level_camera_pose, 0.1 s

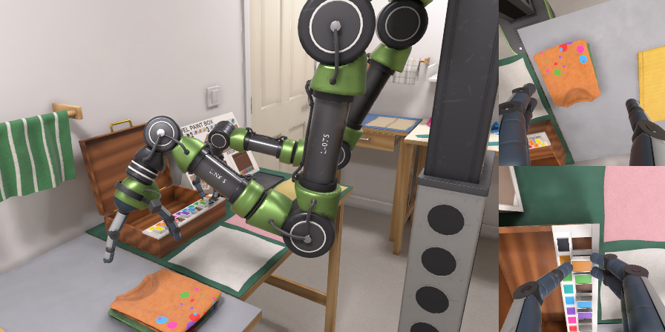R -150 546 1209, 0 100 0, 86 0 -51, 24, tips 0 -22 146, 12 21 147, -12 19 147. L -233 431 715, 0 100 0, -80 0 -60, 126, tips 0 75 145, 12 -74 147, -12 -74 147. Base. Camera 640, -1 34 94, 100 2 0
R462636552500600500586500449024t500500500i500500500m500500500 L442608429500600500420500440126t500500500i500500500m500500500 B500500500

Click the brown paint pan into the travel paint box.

R462637552500600500586500449009t500515495i500486496m500486495
